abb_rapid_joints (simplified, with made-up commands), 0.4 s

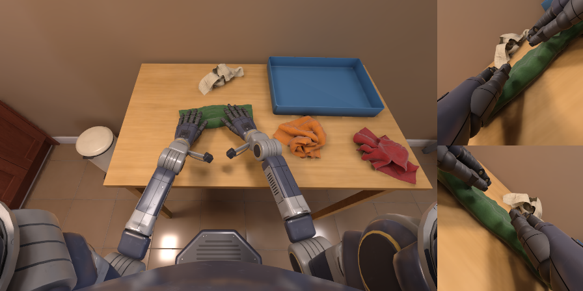R joints 11 6 -26 82 15 -29 -15, 549 -67 855, 35 13 -93, 86 34 38, 31, tips 56 104 74, 27 143 97, 5 156 99, -18 145 97, -40 123 85. L joints -53 -2 36 89 -13 -29 16, 523 96 855, 38 -5 -93, -91 14 -38, 29, tips 56 -104 74, 26 -143 97, 4 -153 102, -18 -145 97, -40 -123 85. Torso joints 677. Base. Head 0 60. Camera 99 0 1521, 50 0 -87, 0 -100 0
T_ROB_R: MoveAbsJ [11.3,5.8,-25.5,82.3,15.3,-29.1,-15.3], v10, fine, tool0;
T_ROB_R: g_MoveTo 31.1;
T_ROB_R: Set_thumb [55.9,103.6,74.2];
T_ROB_R: Set_index [26.8,143.4,97.0];
T_ROB_R: Set_middle [4.7,156.1,99.1];
T_ROB_R: Set_ring [-17.6,144.8,97.3];
T_ROB_R: Set_little [-39.9,122.6,85.2];
T_ROB_L: MoveAbsJ [-52.7,-1.9,36.1,88.9,-13.0,-29.0,16.2], v10, fine, tool0;
T_ROB_L: g_MoveTo 29.5;
T_ROB_L: Set_thumb [55.9,-103.7,74.3];
T_ROB_L: Set_index [26.4,-143.1,96.8];
T_ROB_L: Set_middle [4.0,-153.3,102.2];
T_ROB_L: Set_ring [-17.6,-144.5,97.1];
T_ROB_L: Set_little [-39.9,-123.3,84.7];
Set_torso [676.9];
Set_base [0.0,0.0,0.0];
Set_head [0.0,59.9];

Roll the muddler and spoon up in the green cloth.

T_ROB_R: MoveAbsJ [11.6,4.4,-25.5,81.1,16.3,-26.8,-17.1], v50, fine, tool0;
T_ROB_R: g_MoveTo 30.8;
T_ROB_R: Set_thumb [55.8,103.6,74.2];
T_ROB_R: Set_index [26.7,142.7,97.6];
T_ROB_R: Set_middle [4.3,156.6,98.4];
T_ROB_R: Set_ring [-17.7,144.8,97.2];
T_ROB_R: Set_little [-40.0,121.8,85.4];
T_ROB_L: MoveAbsJ [-52.9,-3.5,34.7,87.5,-15.9,-26.8,20.7], v50, fine, tool0;
T_ROB_L: g_MoveTo 29.9;
T_ROB_L: Set_index [26.3,-143.1,96.7];
T_ROB_L: Set_middle [3.9,-153.4,102.1];
Set_base [-0.2,0.0,0.0];
